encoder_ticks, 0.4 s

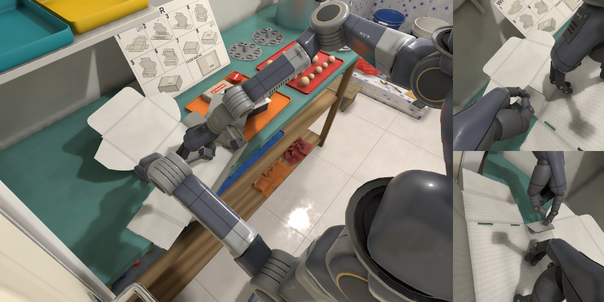R joints 20 81 -118 77 62 -27 28, 547 -7 838, 8 -5 -100, 65 76 1, 58, tips 14 10 124, 24 84 125, 6 83 125, -10 40 66, -21 39 60. L joints -6 21 5 91 11 -72 -18, 560 133 874, 8 -3 -100, -94 34 -9, 0, tips 33 -78 94, 29 -109 121, 5 -40 64, -10 -37 59, -22 -37 54. Torso joints 606. Base. Camera 162 411 1544, 36 -54 -76, -82 -58 2
2281,2968,711,2928,2749,1744,2361,58,14,10,124,24,84,125,6,83,125,-10,40,66,-21,39,60,1975,2291,2100,3080,2173,1231,1843,0,33,-78,94,29,-109,121,5,-40,64,-10,-37,59,-22,-37,54,606,0,0,2048

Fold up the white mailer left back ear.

2287,2949,707,2922,2720,1757,2374,43,21,15,125,24,83,126,6,83,125,-10,41,66,-21,39,60,1982,2295,2103,3087,2178,1219,1836,0,33,-79,95,30,-110,121,5,-40,64,-10,-37,59,-21,-38,54,605,0,0,2048
